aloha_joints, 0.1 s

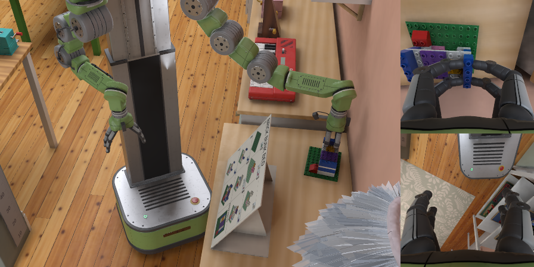R joints -22 -64 27 129 36 -112 -32, 160 -165 774, 0 0 -100, 0 100 0, 126, tips 18 -74 147, 18 74 147, -18 74 147, -18 -74 147. L joints 44 40 6 47 142 114 61, 484 583 788, -1 -1 -100, -80 60 0, 10, tips 18 14 130, 18 -12 130, -18 -13 129, -18 14 130. Torso joints 696. Base. Camera 1577 -359 2109, -69 25 -68, 36 93 -2
[0.765, 0.695, 0.108, 0.815, 2.487, 1.994, 1.070, 0.08, 0.018, 0.014, 0.130, 0.018, -0.012, 0.130, -0.018, -0.013, 0.129, -0.018, 0.014, 0.130, -0.381, -1.109, 0.466, 2.249, 0.637, -1.955, -0.550, 1.00, 0.018, -0.074, 0.147, 0.018, 0.074, 0.147, -0.018, 0.074, 0.147, -0.018, -0.074, 0.147, 0.696, 0.000, 0.000, 0.000]

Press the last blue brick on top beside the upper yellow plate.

[0.764, 0.701, 0.098, 0.806, 2.498, 1.974, 1.081, 0.00, 0.018, 0.007, 0.126, 0.018, 0.001, 0.122, -0.018, 0.001, 0.121, -0.018, -0.001, 0.122, -0.380, -1.109, 0.466, 2.249, 0.637, -1.954, -0.551, 1.00, 0.018, -0.074, 0.147, 0.018, 0.074, 0.147, -0.018, 0.074, 0.147, -0.018, -0.074, 0.147, 0.696, 0.000, 0.000, 0.000]
